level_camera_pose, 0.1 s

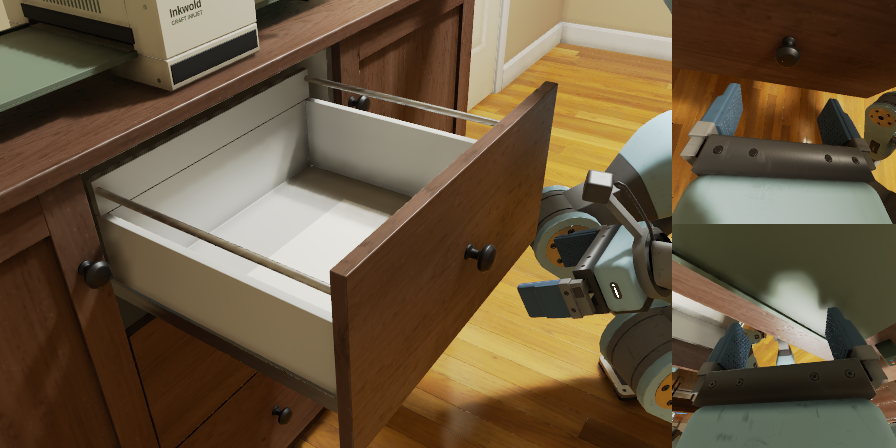R -76 255 1101, 0 100 0, -16 0 99, 94. L 220 475 597, -71 50 51, 58 0 81, 94. Camera 1186, -2 56 83, 100 4 0
R481564525500600500484500599094 L555619399429550551558500581094

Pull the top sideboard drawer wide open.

L556619398429550551558500581094
